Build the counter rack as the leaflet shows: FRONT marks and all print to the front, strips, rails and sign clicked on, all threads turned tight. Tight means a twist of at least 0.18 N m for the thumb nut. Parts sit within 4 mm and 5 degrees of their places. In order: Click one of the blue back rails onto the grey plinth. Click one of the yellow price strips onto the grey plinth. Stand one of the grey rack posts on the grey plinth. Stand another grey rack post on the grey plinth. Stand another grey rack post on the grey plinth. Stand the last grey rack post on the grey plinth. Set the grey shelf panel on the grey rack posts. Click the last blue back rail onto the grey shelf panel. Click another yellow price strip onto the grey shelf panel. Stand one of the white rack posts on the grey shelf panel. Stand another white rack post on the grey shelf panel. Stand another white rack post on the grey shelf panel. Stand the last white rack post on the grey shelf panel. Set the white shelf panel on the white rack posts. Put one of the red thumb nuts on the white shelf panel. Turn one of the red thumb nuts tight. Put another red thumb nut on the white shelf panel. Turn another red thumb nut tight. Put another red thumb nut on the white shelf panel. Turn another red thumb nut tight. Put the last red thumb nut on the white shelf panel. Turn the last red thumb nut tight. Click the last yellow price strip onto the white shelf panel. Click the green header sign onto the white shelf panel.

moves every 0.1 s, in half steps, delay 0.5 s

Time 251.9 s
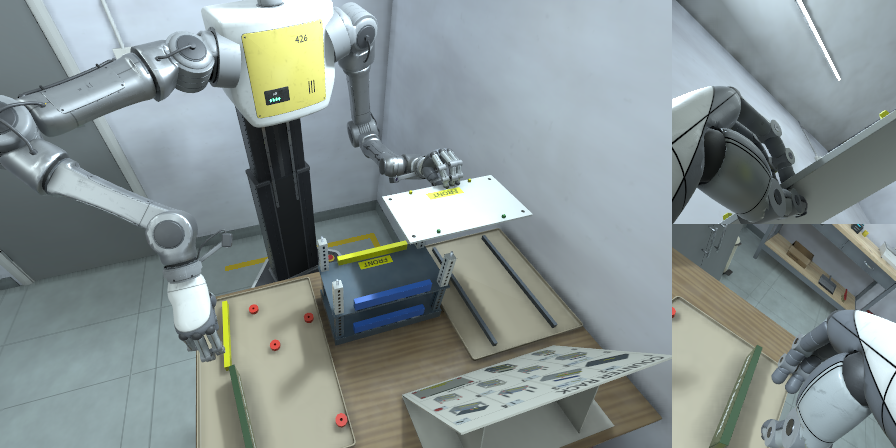C545 R432660337500600500528500404035t514525634i525576635m507576636r489544572e348574390 L560632419528506404497600506000t514474636i521458620m505457616r489458616e514669548

L432512476e478498490
L454518485e493500496
L475520493500502500500e504500501
L487516500e511502503
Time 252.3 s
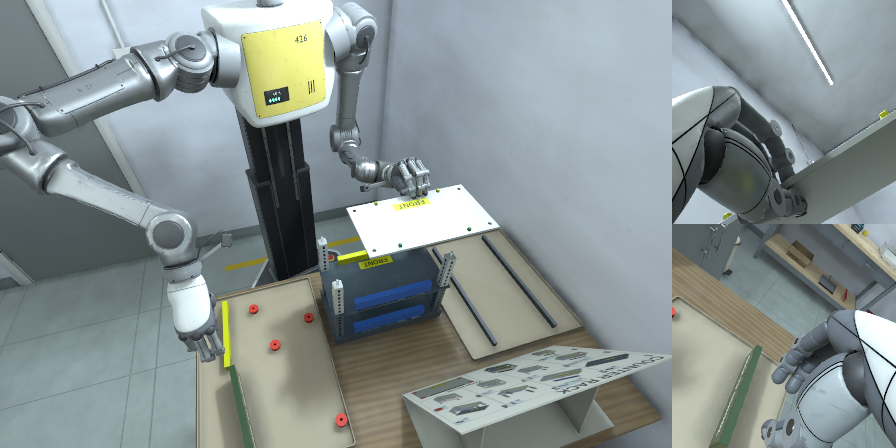C545 R432660337500600500528500404035t514525634i525576635m507576636r489544572e348574390 L538632410528507404498600506000t514474636i521458620m505457616r489458616e497670540

L497508503e509502502
Le504502499
L501498504
hold
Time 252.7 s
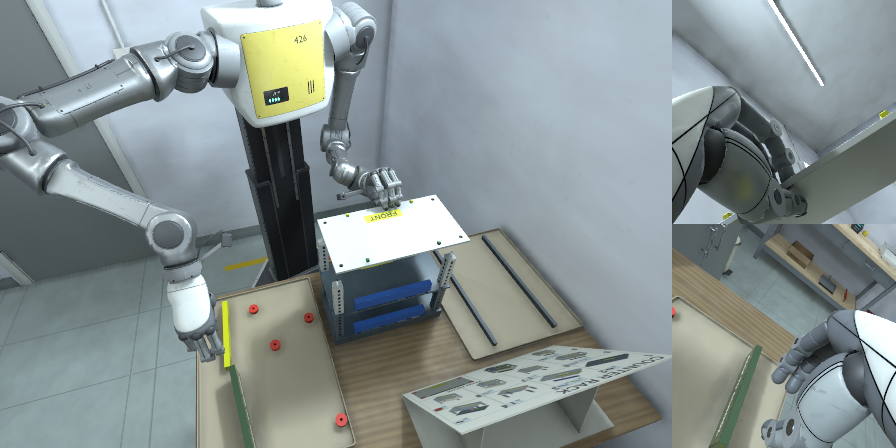C545 R432660337500600500528500404035t514525634i525576635m507576636r489544572e348574390 L523635404528508404498600508000t514474636i521458620m505457616r489458616e490669538

Le504500499
L501502504e508502500
L501508504e511502501
L501510504501500502500e513502500
